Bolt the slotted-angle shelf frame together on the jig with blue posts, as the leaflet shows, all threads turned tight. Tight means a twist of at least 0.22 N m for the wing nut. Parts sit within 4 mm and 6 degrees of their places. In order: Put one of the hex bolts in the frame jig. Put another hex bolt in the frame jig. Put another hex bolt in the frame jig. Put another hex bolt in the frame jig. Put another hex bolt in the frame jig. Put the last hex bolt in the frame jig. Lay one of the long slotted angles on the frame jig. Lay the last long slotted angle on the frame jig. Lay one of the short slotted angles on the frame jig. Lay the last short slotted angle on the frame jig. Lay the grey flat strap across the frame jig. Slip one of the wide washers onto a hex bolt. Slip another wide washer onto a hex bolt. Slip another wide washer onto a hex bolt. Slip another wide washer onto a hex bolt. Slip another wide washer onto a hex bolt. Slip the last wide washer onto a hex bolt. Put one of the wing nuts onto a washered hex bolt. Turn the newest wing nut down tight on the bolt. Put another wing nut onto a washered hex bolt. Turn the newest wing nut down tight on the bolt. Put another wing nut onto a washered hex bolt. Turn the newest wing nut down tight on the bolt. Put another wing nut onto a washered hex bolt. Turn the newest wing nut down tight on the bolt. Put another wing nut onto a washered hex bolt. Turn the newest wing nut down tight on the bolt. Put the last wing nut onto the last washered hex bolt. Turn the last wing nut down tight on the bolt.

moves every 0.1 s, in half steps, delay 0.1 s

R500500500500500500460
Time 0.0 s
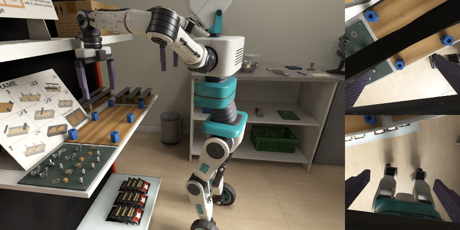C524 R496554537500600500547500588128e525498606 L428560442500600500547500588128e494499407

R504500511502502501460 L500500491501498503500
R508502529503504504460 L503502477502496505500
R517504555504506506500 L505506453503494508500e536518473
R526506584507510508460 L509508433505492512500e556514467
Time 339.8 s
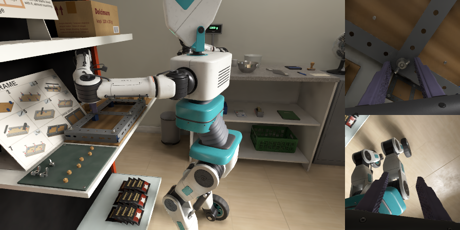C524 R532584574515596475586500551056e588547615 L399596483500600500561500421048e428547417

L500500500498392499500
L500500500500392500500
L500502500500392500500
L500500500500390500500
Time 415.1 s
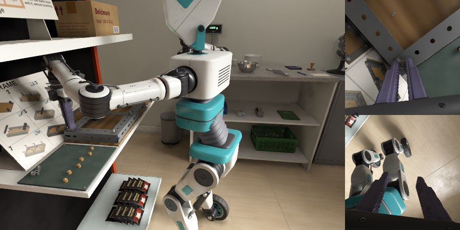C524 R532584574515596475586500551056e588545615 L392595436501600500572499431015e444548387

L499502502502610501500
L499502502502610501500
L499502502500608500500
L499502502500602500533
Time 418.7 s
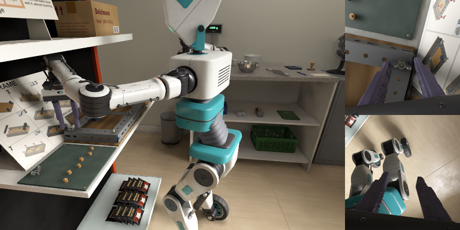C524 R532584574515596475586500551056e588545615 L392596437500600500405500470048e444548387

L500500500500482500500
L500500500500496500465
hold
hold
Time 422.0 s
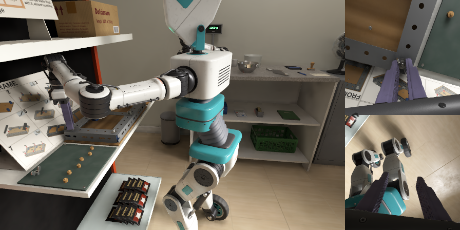C524 R532584574515596475586500551056e588545615 L392596437500600500520500402015e444548387

L499500502500604500533
L498500499502574501500
L498500499502534501500
L498500499500472500500
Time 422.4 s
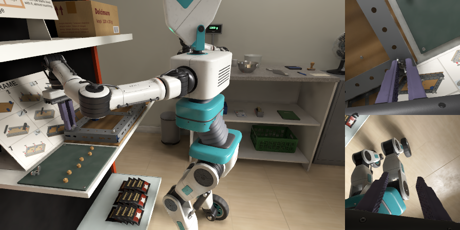C524 R532584574515596475586500550056e588545615 L392596437500600500451500413015e444548386

L500502500500420500500
L500502500500396500500
L500500500500392500500e502494501
L500500500500392500500
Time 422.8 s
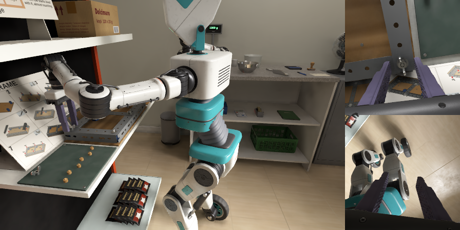C524 R532584574515596475586500551056e588545615 L392596437500600500494500400048e444549386

L500500500500392500500
L501500498500392500500
L500500500500392500500
L500500500501392498500
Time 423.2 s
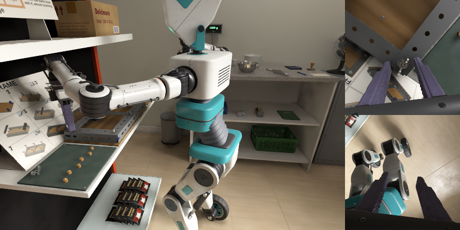C524 R532584574515596475586500551056e588545615 L392596437500600500568500427048e444548386

L500500500501392498500
L500500500500392500500e502494501
L502500501498392499500
L500500500500392500500
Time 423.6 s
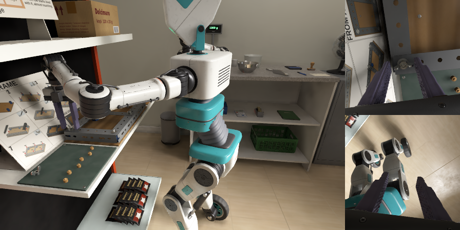C524 R532584574515596475586500551056e588545615 L392596437500600500600500500048e444548386

L500500500500392500500
L500500500500392500500
L500500500500392500500
L500500500501392498500e499498502
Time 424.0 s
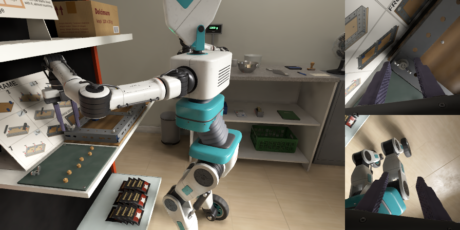C524 R532584574515596475586500551056e588545615 L392596437500600500569500572048e444548386

L500500500501392498500
L500500500500392500500
L500500500500392500500
L500500500500390500500e502494501
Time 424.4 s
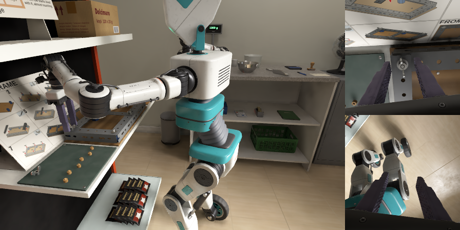C524 R532584574515596475586500551056e588545615 L392596437500600500495500600048e444548387

L500500500500390500500
L500498500500392500500
L500500500500392500500
L500502500500392500500
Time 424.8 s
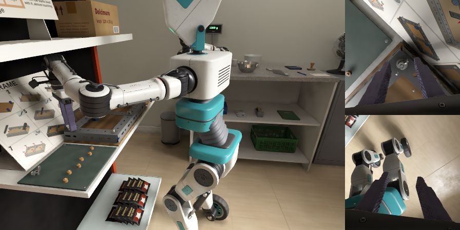C524 R532584574515596475586500550056e588545615 L392596437500600500423500564048e444548386

L500500500500392500500
L500498500500392500500
L500500500500398500460e503496499
L500502500500426500460
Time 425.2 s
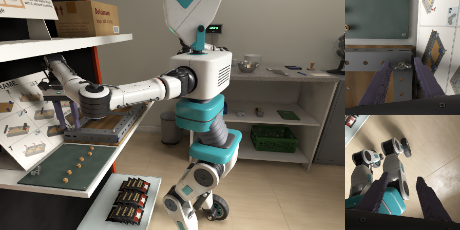C524 R532584574515596475586500551056e588545615 L392596437500600500401500488048e444548387

L500500500500458500460
L500500500500482500461
hold
hold
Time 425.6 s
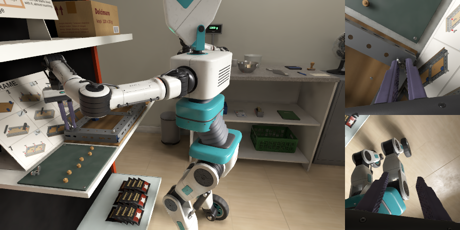C524 R532584574515596475586500551056e588545615 L392596437500600500412500452015e444548387

hold
hold
L498500499500548500500
L498502499502594501500
L498502499502610501500
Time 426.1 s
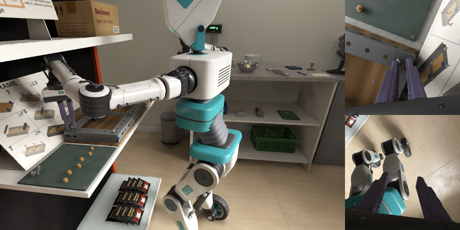C524 R532584574515596475586500551056e588545615 L392596437501600500404501474015e444548387

L498502499499612502500
L498502499499612502500e502494501
L498500499500612500500
L496500498500612500500
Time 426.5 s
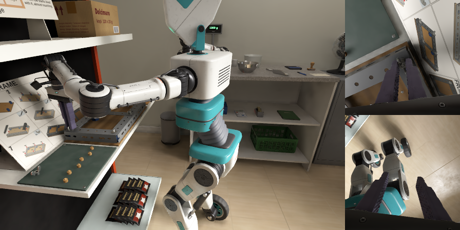C524 R532584575515596475586500551056e588545615 L392596437500600500415500553015e444548386

L496500498499614502500
L496502500501614503500
L496502500501612503500
L496502500499612502500
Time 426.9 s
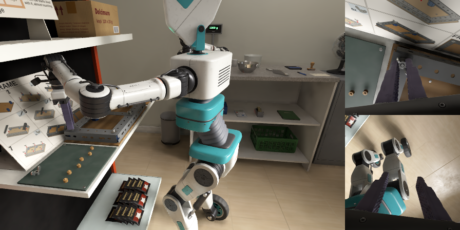C524 R532584574515596475586500551056e588545615 L392596437501600500482500598015e444548386

L496502500499612502500e502494501
L496502500501612503500
L496502500502614501500
L496502500501614503500
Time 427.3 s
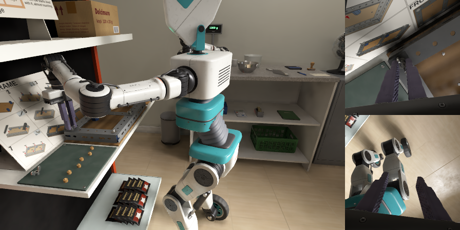C524 R532584574515596475586500551056e588545615 L392596437501600500561500579015e444548386

L497502501501612503500
L497502501499612502500
L497502501499612502500
L497502501502612501500e503496499
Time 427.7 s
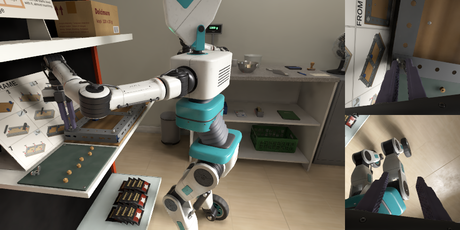C524 R532584574515596475586500551056e588545615 L392596436501600499600499508015e444548387

L497502501502612501500
L497502501501612503500
L497502501501612503500
L497502501502612501500
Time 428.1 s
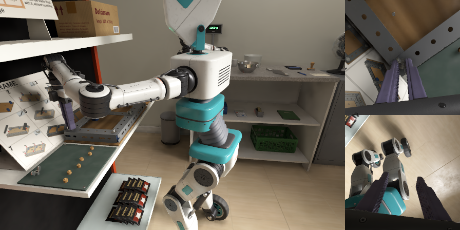C524 R532584574515596475586500551056e588545615 L392596437500600500573500432015e444548386

L497502501500606500500
L497502501500578500500
L497502501500546500500
L497502501500522500500
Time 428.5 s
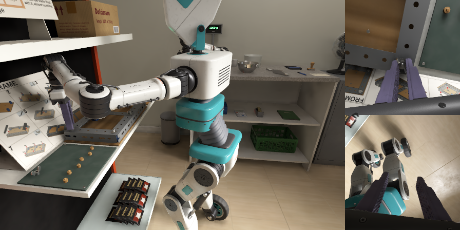C524 R532584574515596475586500551056e588545615 L392596437501600500518500402015e444549387

hold
hold
L500500500500500500500
hold
hold
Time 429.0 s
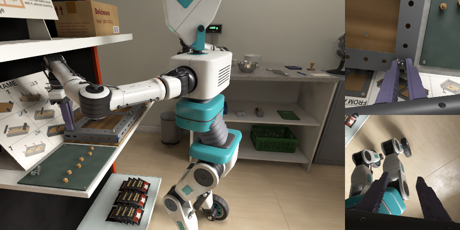C524 R532584574515596475586500550056e588545615 L392596437501600500513500401015e444549387

hold
L498500499500500500532
hold
hold
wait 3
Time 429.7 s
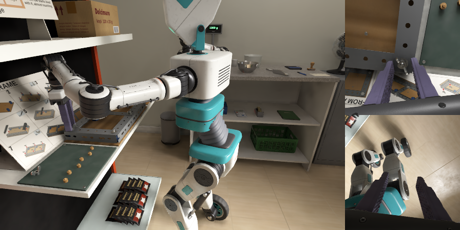C524 R532584574515596475586500551056e588545615 L392596436500600500513500401046e444549387

L502500501
L499502502500508500500
L499502502500516500500
L500500500500526500500
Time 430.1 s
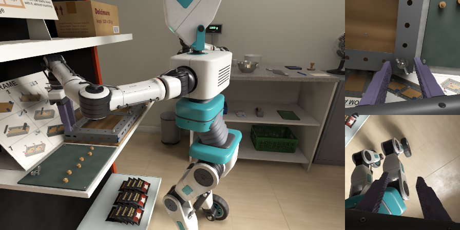C524 R532584574515596475586500551056e588545615 L392596437500600500509500400047e444549387

L500500500500534500500
L500500500500538500500
L500500500500538500500
L500500500500538500500
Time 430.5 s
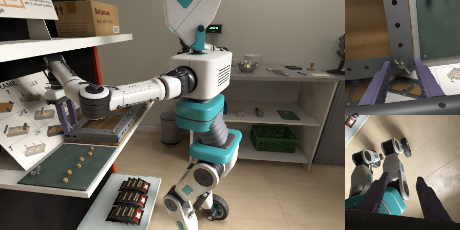C524 R532584574515596475586500551056e588545615 L392596437500600500484500401047e444549387

L503500499502536501500
L511500496502530501500
L521500490500520500500
L536500482500510500500
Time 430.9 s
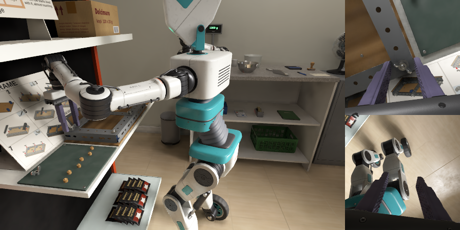C524 R532584574515596475586500551056e588545615 L393596436500600500460500408047e444549386

L547500476500502500480
L541500471500492500500
L527500469500482500500
L511500465499474497500
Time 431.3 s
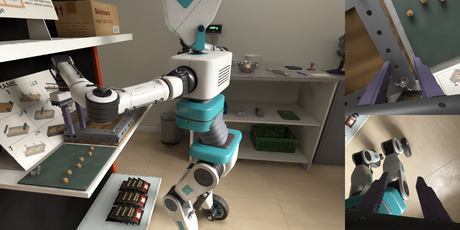C524 R532584574515596475586500551056e588545615 L402596431499600500461500408041e451549379

L498500463499466497500
L491500464500462500500
L489500463500462500500
L489500463500462500500
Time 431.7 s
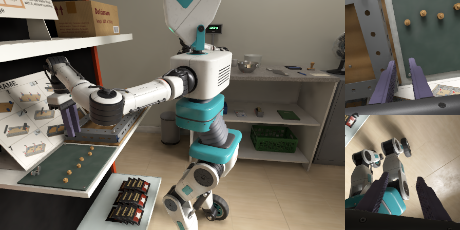C524 R532584574515596475586500551056e588545615 L401596423500600500486500401027e455549376

L489500463500462500500
L489502463500464500500
L489502463500462500500
L489504463498462499500
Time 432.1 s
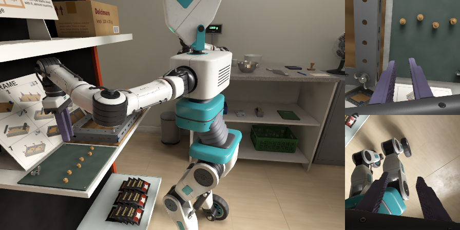C524 R532584574515596475586500551056e588545615 L399596415500600500515500401027e458549374

L489506463498462499500
L489506463499464502500
L489504463499464502500
L489504463500462500500
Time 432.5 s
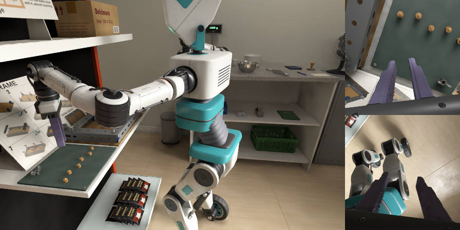C524 R532584574515596475586500551056e588545615 L397597407500600500542500409027e460548372

L489506463500462500500
L489506463500462500500
L490506462500464500500
L489506463500464500500
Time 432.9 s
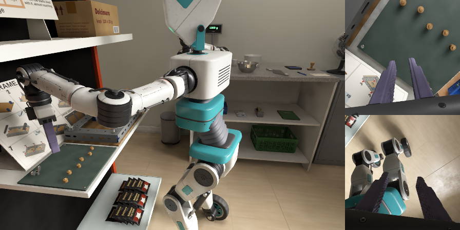C524 R532584574515596475586500550056e588545615 L394599399500600500566500425027e462548371

L489504463499462502500
L489504463497462501500
L489506463498462499500
L490506466500464500500
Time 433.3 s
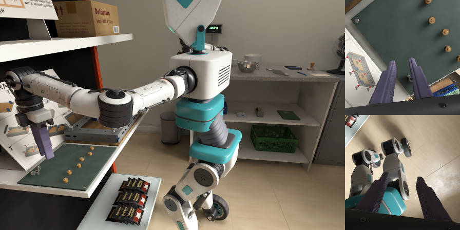C524 R532584574515596475586500550056e588545615 L392600390500600500585500447027e462548371

L489506463500464500500
L489506463500462500500
L490506466500464500500
L494504472499472502500
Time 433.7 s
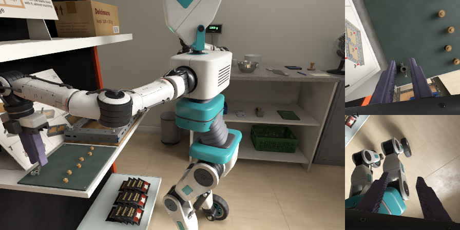C524 R532584574515596475586500551056e588545615 L389601383500600501596500473027e462548371

L495504479499482502500
L496502489498490499500
hold
hold
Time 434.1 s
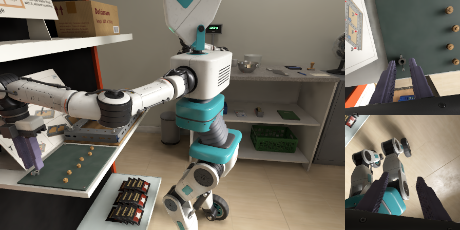C524 R532584574515596475586500550056e588545615 L388602379500600500599500485027e462548371

hold
L501506498
L501514498
L500520500500498500500
L500522500
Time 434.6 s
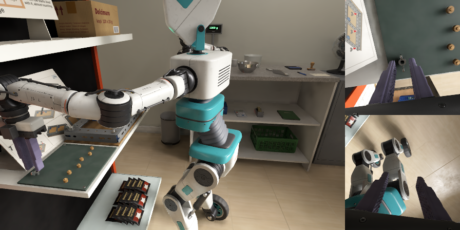C524 R532584574515596475586500551056e588545615 L388603379500600500599500485027e462548371

L500518500
L500512500
L500506500
hold
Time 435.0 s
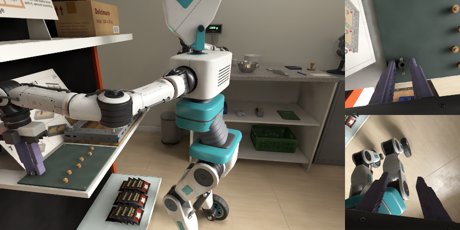C524 R532584574515596475586500551056e588545615 L388607379500600500599499486027e462548371

hold
L500500500502500501474
hold
hold
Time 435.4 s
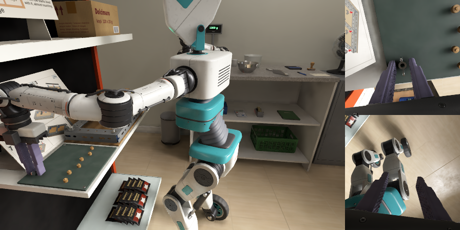C524 R532584574515596475586500551056e588545615 L388607379500600500599500486026e462548371

hold
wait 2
L502496501
L505488504498498499500
L514482516500492500500
